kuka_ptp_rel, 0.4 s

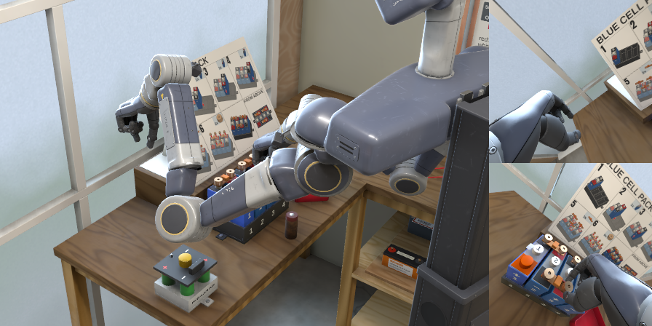R joints 4 32 -45 98 6 -87 29, 490 14 144, 0 0 -100, 96 28 0, 6, tips 11 32 124, 18 61 125, 7 45 70, -10 42 62, -21 41 56. L joints 45 63 -38 96 33 -105 24, 547 334 324, 0 0 -100, -97 -26 0, 14, tips 15 -26 125, 15 -67 125, 6 -44 74, -10 -40 66, -22 -39 59. Torso joints 632. Base. Camera -666 954 1085, 68 -51 -52, -60 -80 1

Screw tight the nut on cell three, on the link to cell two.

R: PTP_REL {A1 -0.01, A2 0.02, A3 0.01, A4 -0.05, A5 0.02, A6 0.02, A7 0.00}
R: GRIP(10.5)
R: SET_thumb({thumb_x -2.2, thumb_y -17.2, thumb_z 3.5})
R: SET_index({index_x -3.5, index_y 16.6, index_z 4.9})
L: PTP_REL {A1 -0.01, A2 0.00, A3 -0.01, A4 -0.05, A5 -0.01, A6 0.03, A7 -0.01}
